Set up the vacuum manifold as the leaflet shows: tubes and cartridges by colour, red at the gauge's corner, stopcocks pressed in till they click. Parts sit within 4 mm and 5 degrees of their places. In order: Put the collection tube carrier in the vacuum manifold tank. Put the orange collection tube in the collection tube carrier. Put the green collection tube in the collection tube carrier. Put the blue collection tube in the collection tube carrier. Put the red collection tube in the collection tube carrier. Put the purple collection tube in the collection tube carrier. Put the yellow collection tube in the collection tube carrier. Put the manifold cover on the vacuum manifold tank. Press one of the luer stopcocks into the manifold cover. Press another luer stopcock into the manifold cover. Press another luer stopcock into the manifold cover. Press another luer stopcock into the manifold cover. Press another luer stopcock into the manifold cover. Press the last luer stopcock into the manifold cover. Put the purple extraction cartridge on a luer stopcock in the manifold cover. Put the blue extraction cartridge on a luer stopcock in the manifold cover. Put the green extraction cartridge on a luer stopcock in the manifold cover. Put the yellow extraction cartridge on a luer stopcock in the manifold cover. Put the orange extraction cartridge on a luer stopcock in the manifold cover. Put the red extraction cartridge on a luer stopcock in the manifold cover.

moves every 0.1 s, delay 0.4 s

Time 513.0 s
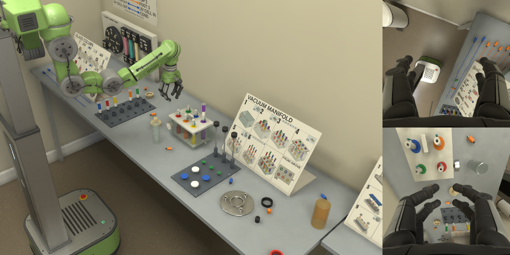C535 R472749670498600505418501443025t519479646i518521647m482520646r482480646e408712630 L244730789500600499554500584126t518574647i518426647m482426647r482574647e285691729

R449510519502503502500
R449510519502503502500
R449509520502503502500
R449509520502503502500
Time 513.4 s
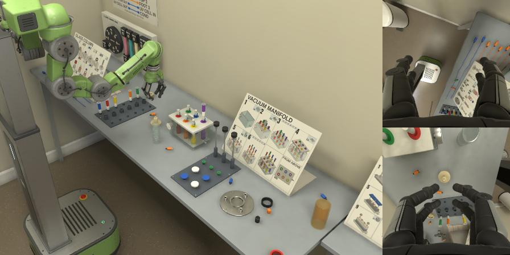C535 R453752677496600508416501446025t519479646i518521647m482520646r482480646e398716628 L244730789500600499554500584126t518574647i518426647m482426647r482574647e285691729

R448509520503503502500
R448509519503503502500
R449509519502503502500
R450508519502503502500
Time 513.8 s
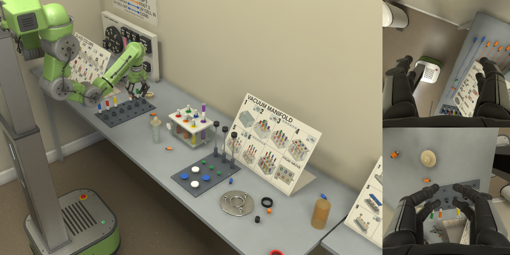C535 R428757687495599510413501450025t519479646i518521647m482520646r482480646e386724625 L244730789500600499554500584126t518574647i518426647m482426647r482574647e285691729

R449508520503502502500
R449508520503502502500
R449510520502503502500
R452515518502503502500
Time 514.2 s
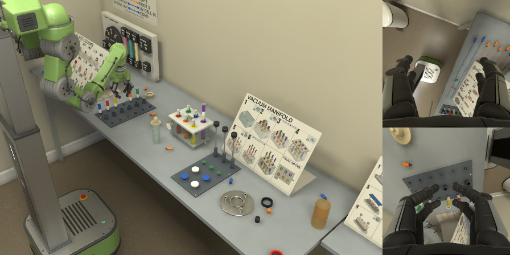C535 R406761696494599513411501454025t519479646i518521647m482520646r482480646e380730623 L244730789500600499554500584126t518574647i518426647m482426647r482574647e285691729

R458522516503503502500
R473531511
R487535505502501501500
R496529501
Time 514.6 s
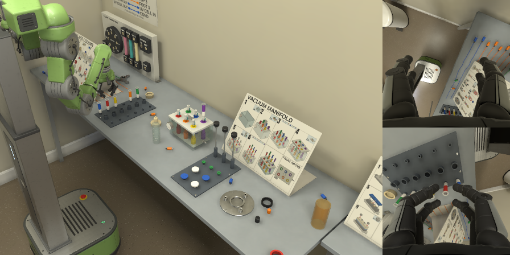C535 R385765704493598516409500458025t519479646i518521647m482520646r482480646e376734624 L244730789500600499554500584126t518574647i518426647m482426647r482574647e285691729

R500519499
R501509499
hold
hold
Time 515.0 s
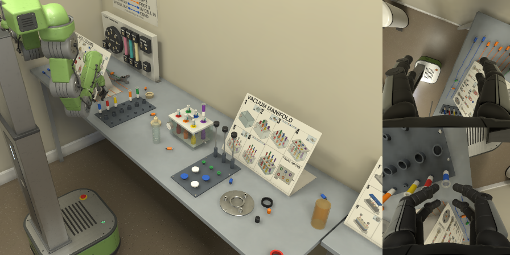C535 R374778708492598518408500460025t519479646i518521647m482520646r482480646e375737622 L244730789500600499554500584126t518574647i518426647m482426647r482574647e285691729

hold
hold
R501500499
R502500499
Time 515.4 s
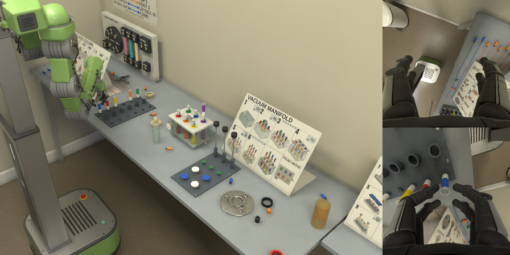C535 R374781708492598519408500460025t519479646i518521647m482520646r482480646e375738621 L244730789500600499554500584126t518574647i518426647m482426647r482574647e285691729

hold
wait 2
R500499499
hold
hold
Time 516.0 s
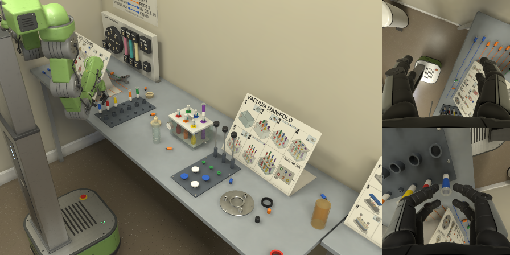C535 R375782708492598519408500460025t519479646i518521647m482520646r482480646e375738621 L244730789500600499554500584126t518574647i518426647m482426647r482574647e285691729

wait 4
Rt500504500i500495500m500495500r500504500
hold
Rt500504500i500495500
Rt500504500i500495500m500495500r500504500
Rt500504500i500495500m500495500r500504500
Rt500504500i500495500r500504500
Rt499500500i500499500m500496500r500504500
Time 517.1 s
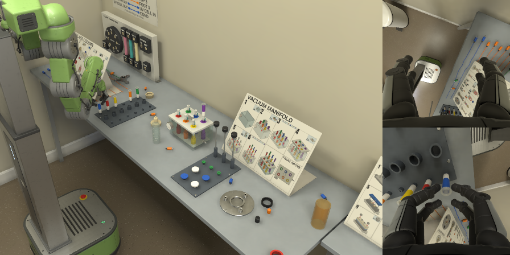C535 R375781708492598519408500460017t519483646i518516647m482516646r482483646e375738622 L244730789500600499554500584126t518574647i518426647m482426647r482574647e285691729

Rt500501500i500498499m500499500r500500501
Rt500504498i500493497m500495498r500504498
Rt500508497i500488495m500491496r500509496
Rt500510496i500486494m500488494r500512494
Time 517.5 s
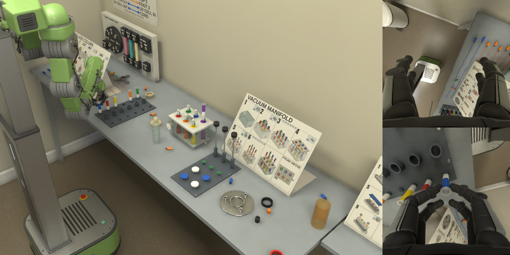C535 R375781708492598519408500460012t519486647i518513647m482511646r482488646e375738622 L244730789500600499554500584126t518574647i518426647m482426647r482574647e285691729

Rm500491496r500509496
R501494499t500510496
R502485498500501500500
R512478494500502500500
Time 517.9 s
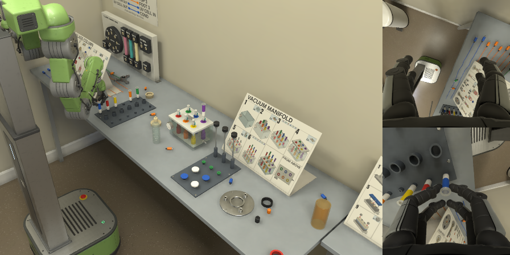C535 R375781708492598519408500460009t519486646i518512646m482506644r482493644e375738622 L244730789500600499554500584126t518574647i518426647m482426647r482574647e285691729

R529473489500505500500
R541472485500508500500
R546473483500511500500
R547474483500512500500
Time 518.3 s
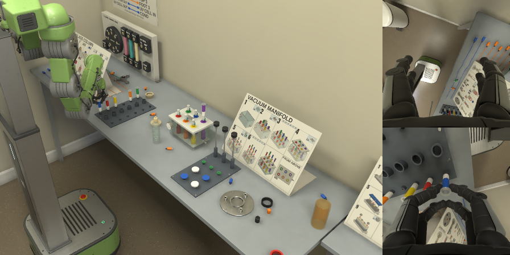C535 R377776708492598519408500462009t519487646i518512646m482505644r482493644e375737622 L244730789500600499554500584126t518574647i518426647m482426647r482574647e285691729

R547474483499512500500
R548474483499511499500
R548475483499510499500
R548477483500510499500
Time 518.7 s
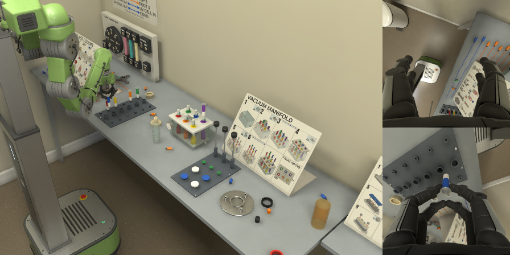C535 R395765702494598521403500475009t519487646i518512646m482505644r482493644e378735621 L244730789500600499554500584126t518574647i518426647m482426647r482574647e285691729

R549478482500511500500
R549479481499511500500
R549480481499511499500
R550482481500511499500
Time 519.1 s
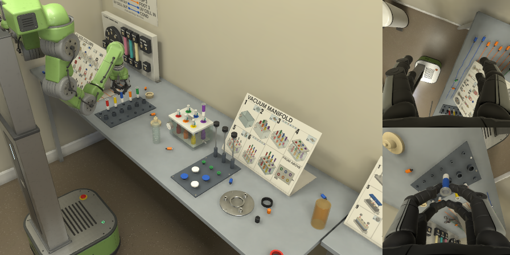C535 R413755696497598521401500488009t519487646i518512646m482505644r482493644e381731623 L244730789500600499554500584126t518574647i518426647m482426647r482574647e285691729

R551484481500511499500
R551486481500510499500
R551488481500510499500
R551491481500510499500
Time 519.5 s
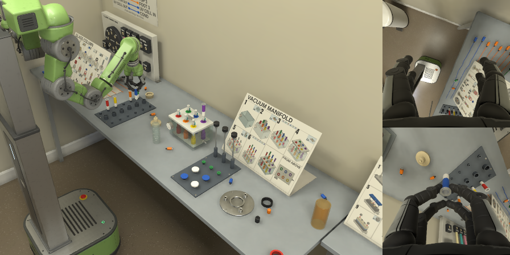C535 R437746688501598521400499506009t519487646i518512646m482505644r482493644e390724627 L244730789500600499554500584126t518574647i518426647m482426647r482574647e285691729

R552493480500510499500
R552495480500510499500
R552497480500510499500
R553498480500511499500
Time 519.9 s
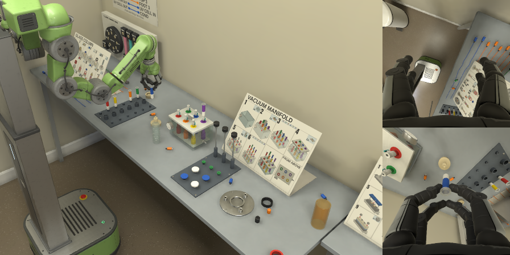C535 R459741681504598521402499521009t519487646i518512646m482505644r482493644e402719629 L244730789500600499554500584126t518574647i518426647m482426647r482574647e285691729

R552499480500511499500
R552500480500512499500
R552501480500514499500
R548503482500512499500
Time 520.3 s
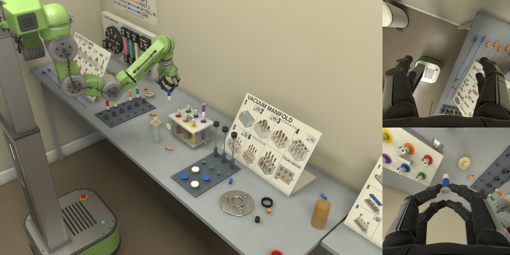C535 R481740673507598520406499535009t519487646i518512646m482505644r482493644e416715630 L244730789500600499554500584126t518574647i518426647m482426647r482574647e285691729

R540506485500507499500
R526509490i499487495
R511512496
R501510499
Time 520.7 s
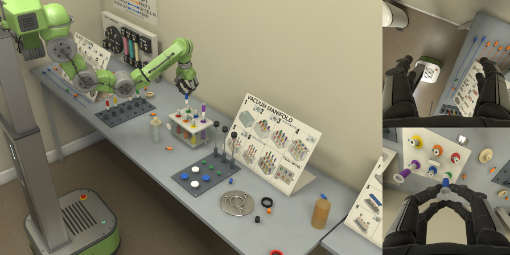C535 R501740666510598518413499550009t519487646i518512646m482505644r482493644e427711630 L244730789500600499554500584126t518574647i518426647m482426647r482574647e285691729

R498505500
hold
hold
Ri499487495
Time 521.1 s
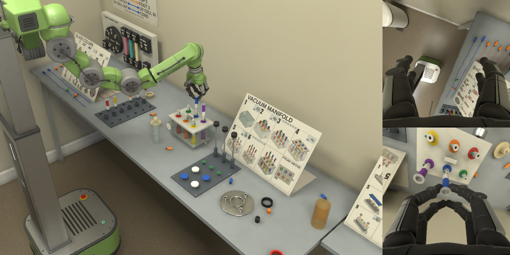C535 R510745663510598518415500553009t519487646i518512646m482505644r482493644e434709629 L245730789500600499554500584126t518574647i518426647m482426647r482574647e285691729

Ri499487495
Ri499487495
Ri499487495
Ri499487495
Ri499487495
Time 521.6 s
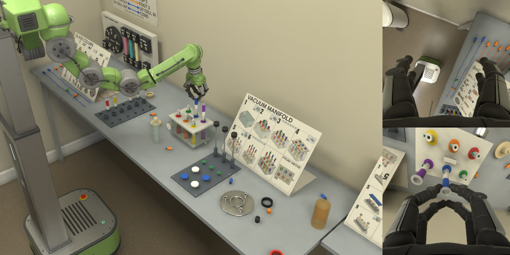C535 R510745663511598518415500553009t519487646i518512646m482505644r482493644e434709629 L244730789500600499554500584126t518574647i518426647m482426647r482574647e285691729

Ri498487495
Ri498487495
Ri498487495
Ri498487495
Ri498487495
R499500498i498487495
Ri498487495
Ri498487495
Ri498487495
Ri498487495
Ri498487495
Ri498487495
Ri498487495
Ri498487495
Ri498487495
Ri498487495
Ri498487495
R499500500i498487495
R498500501i498487495
Ri498487495
R499500499i498487495
R500503499i498487495
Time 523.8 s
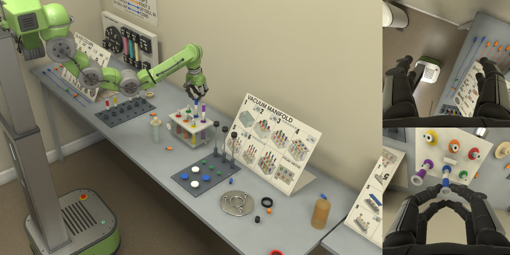C535 R510746663511598518415500553009t519487646i518512646m482505644r482493644e434709629 L244730789500600499554500584126t518574647i518426647m482426647r482574647e285691729

R500506499i498487495
R499506499i498487495
R499505499i498487495
R500503499i498487495
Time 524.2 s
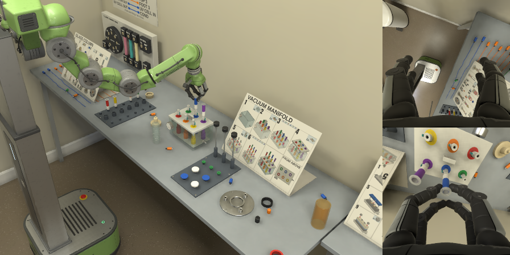C535 R509746664511598518415500553009t519487646i518512646m482505644r482493644e433710629 L244730789500600499554500584126t518574647i518426647m482426647r482574647e285691729

Ri498487495
Ri498487495
Ri498487495
Rt500507497i498490496m500495498r500505498
